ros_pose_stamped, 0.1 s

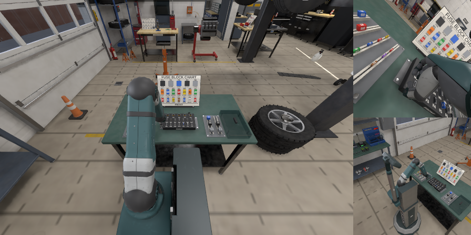R 61 -538 73, 0 0 -100, -2 -100 0, 12, tips 17 28 106, 17 66 108, 6 43 74. Base. Head -90 47. Camera -59 93 817, 0 -69 -73, -100 0 0
pose: {position: {x: 0.0615, y: -0.5378, z: 0.0732}, orientation: {x: 1.000, y: -0.012, z: -0.001, w: 0.000}}
gripper: {position: 0.0115}
thumb: {thumb_x: 0.0171, thumb_y: 0.0280, thumb_z: 0.1059}
index: {index_x: 0.0175, index_y: 0.0660, index_z: 0.1077}
middle: {middle_x: 0.0063, middle_y: 0.0430, middle_z: 0.0737}
base: {forward: 0.0000, left: 0.0000, turn_left: 0.000}
head: {pan: -1.570, tilt: 0.814}

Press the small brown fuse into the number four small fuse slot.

pose: {position: {x: 0.0610, y: -0.5379, z: 0.0731}, orientation: {x: 1.000, y: -0.012, z: 0.000, w: 0.000}}
gripper: {position: 0.0114}
thumb: {thumb_x: 0.0171, thumb_y: 0.0281, thumb_z: 0.1064}
index: {index_x: 0.0182, index_y: 0.0660, index_z: 0.1077}
middle: {middle_x: 0.0063, middle_y: 0.0430, middle_z: 0.0736}
base: {forward: 0.0523, left: 0.0000, turn_left: 0.000}
